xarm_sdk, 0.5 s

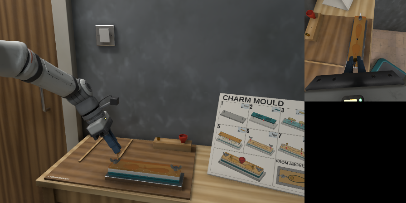R 545 81 116, 32 -39 -86, -76 -65 1, 11. Base. Camera 50 -509 498, 72 63 -28, 66 -75 0
arm.set_servo_cartesian([544.8, 81.0, 115.6, 179.5, -30.3, -49.2])
arm.set_gripper_position(89)
base.move(0.0, 0.0, 0.0)

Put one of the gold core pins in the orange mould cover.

arm.set_servo_cartesian([562.1, 61.5, 106.9, 179.5, -30.3, -49.2])
arm.set_gripper_position(53)
base.move(0.1, 0.0, 0.0)
